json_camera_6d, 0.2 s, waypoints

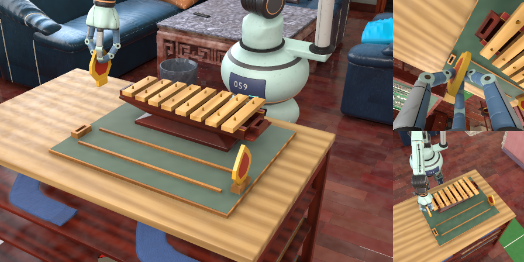R -273 -206 1369, -14 92 37, 86 30 -42, 5, tips 0 -14 146, 7 7 143, -5 7 143. Base. Camera 711, 1 -87 -49
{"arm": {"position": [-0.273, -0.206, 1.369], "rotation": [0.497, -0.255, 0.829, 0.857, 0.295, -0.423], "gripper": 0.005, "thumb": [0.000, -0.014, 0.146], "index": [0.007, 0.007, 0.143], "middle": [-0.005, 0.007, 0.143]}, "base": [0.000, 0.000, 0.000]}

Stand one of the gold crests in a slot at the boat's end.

{"arm": {"position": [-0.237, -0.227, 1.407], "rotation": [0.498, -0.259, 0.828, 0.856, 0.298, -0.421], "gripper": 0.000, "thumb": [0.000, 0.001, 0.139], "index": [-0.003, -0.002, 0.136], "middle": [0.005, -0.003, 0.136]}, "base": [0.000, 0.000, 0.000]}
